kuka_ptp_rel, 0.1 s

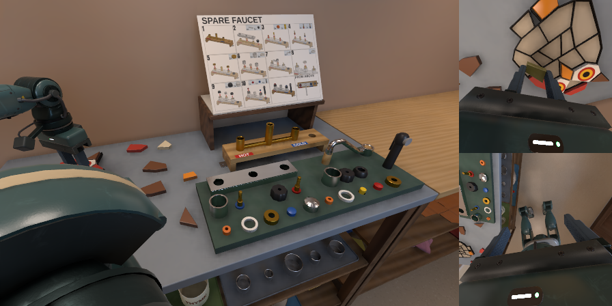R joints 145 20 -104 90 -39 97 -113, 349 -46 352, 0 0 -100, 0 -100 0, 110. L joints 74 129 -83 96 -80 83 -7, 123 661 79, 1 0 -100, -43 90 0, 39. Torso joints 339. Base. Head 45 34. Camera 92 62 435, 58 58 -57, 71 -71 0

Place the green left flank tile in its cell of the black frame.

L: PTP_REL {A1 0.69, A2 1.53, A3 -1.65, A4 -0.97, A5 -0.17, A6 -0.64, A7 -11.51}
L: GRIP(34.1)
